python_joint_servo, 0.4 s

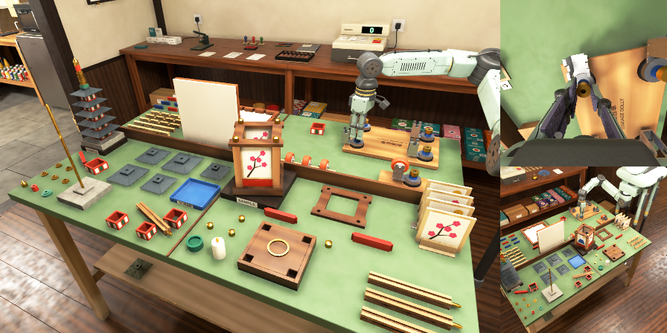R joints 92 108 -83 108 109 -90 37, 605 -267 75, 0 0 -100, -33 -94 0, 23. Torso joints 595. Base. Camera 615 829 642, 30 -77 -56, -94 -33 -5
arm.servo_j([1.601, 1.879, -1.456, 1.888, 1.896, -1.578, 0.648])
arm.gripper.move(0.023)
torso.move(0.595)
base.move(0.000, 0.000, 0.000)

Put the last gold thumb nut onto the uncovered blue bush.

arm.servo_j([1.601, 1.848, -1.435, 1.891, 1.873, -1.605, 0.467])
arm.gripper.move(0.033)
